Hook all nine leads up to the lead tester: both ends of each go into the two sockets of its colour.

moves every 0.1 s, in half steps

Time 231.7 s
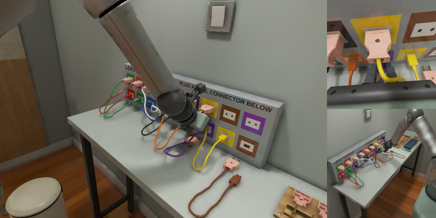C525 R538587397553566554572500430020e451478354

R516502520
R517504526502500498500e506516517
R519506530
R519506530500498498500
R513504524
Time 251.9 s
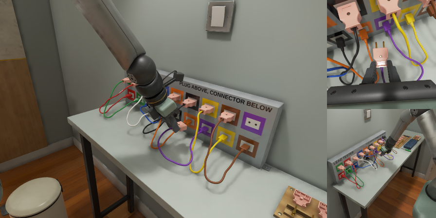C525 R511579388542587526552501415026e427461359

R509398477498496500500
R533406474498492500500
R554420468500490502500
R573448460500488502500
R586474454500488500500e560524485
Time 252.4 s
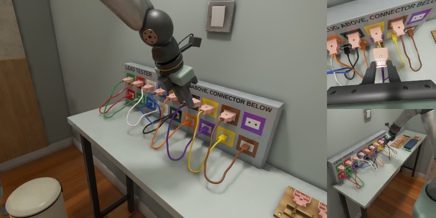C525 R521556380539587529558501419026e422457358

R592492450500486500500e575534481
R593500448500484500500
R588512452500486500500
R582524455500488500500
R569542462500490500500
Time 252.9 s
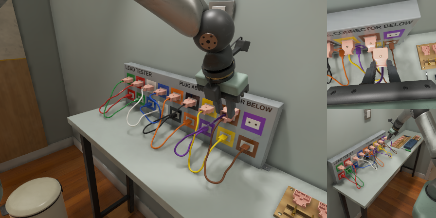C525 R546558366534588533569501427026e443470353

R556554472500492500500
R543546493500494498500
R533530508
R517512508
R506504503500500500500
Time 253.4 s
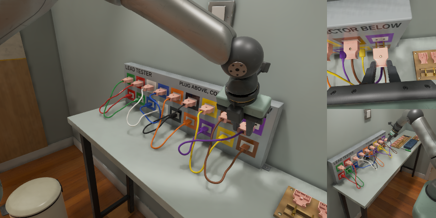C525 R557568364533588535572501431026e454481352

hold
hold
R502500502
R504498504
R507500507
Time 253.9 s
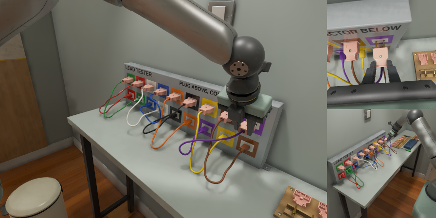C525 R557568365533588535572501431026e455481352

R509500509
R513500514
R516500518
R517502524
R521504531502500496500
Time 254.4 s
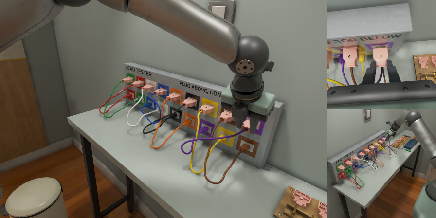C525 R560568367532588534572501431026e457485354

R518506534505500495500
R523508541
R523508541505500495500
R518506534
R508502517504498496500
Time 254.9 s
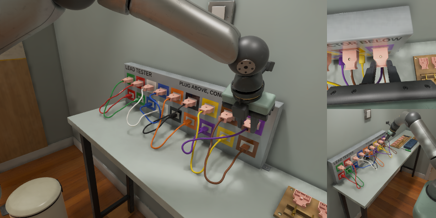C525 R561568368532588534571501430026e457486354

R500500502502498498500e497488488
R496498498
hold
hold
R498498502502498500512
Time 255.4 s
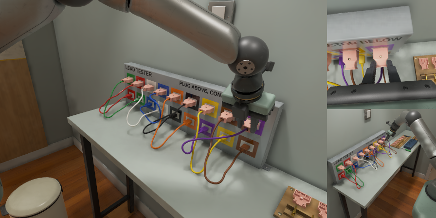C525 R561568368533588534572501430026e457485353

hold
hold
hold
R498496498500500500500
R489472487
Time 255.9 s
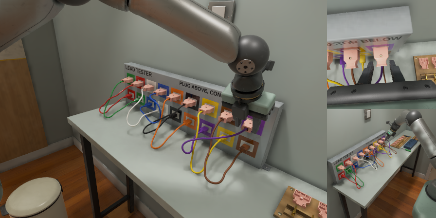C525 R560567368532588535572501431038e457484353

R478442477
R469418468
R466410464
R466408464
R468414466
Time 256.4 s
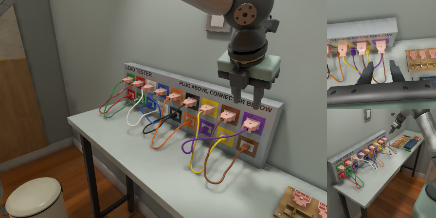C525 R553546359533588535572501431038e447471349

R480448480
R495482491
hold
R500502500
hold
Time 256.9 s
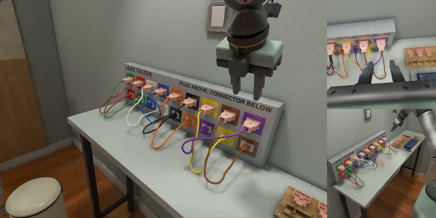C525 R550539357532588535572501431038e444468348

hold
hold
hold
hold
hold
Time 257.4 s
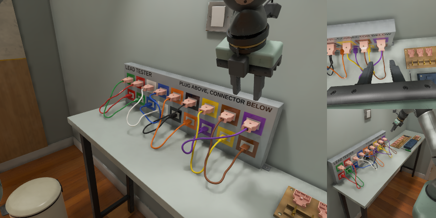C525 R550539357532588535572501431038e444468348

hold
hold
hold
hold
hold
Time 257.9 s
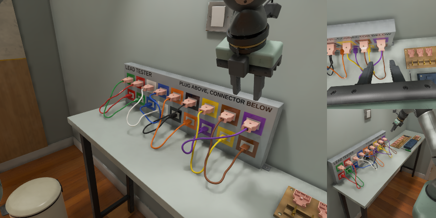C525 R550539357532588535572501431038e444468348

done
